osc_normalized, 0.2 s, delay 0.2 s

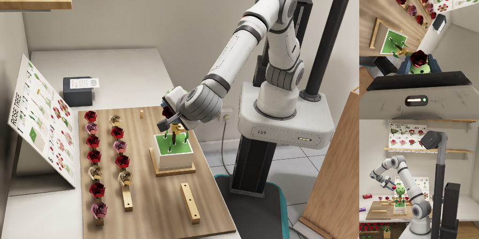R 445 -351 266, -67 -43 -61, -19 -69 70, 46. Base. Camera 1344 -227 870, -82 -9 -57, -16 98 8

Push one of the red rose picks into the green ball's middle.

[-0.005, 0.000, 0.001, 0.000, 0.000, 0.000, 0.21, 0.000, 0.000, 0.000]
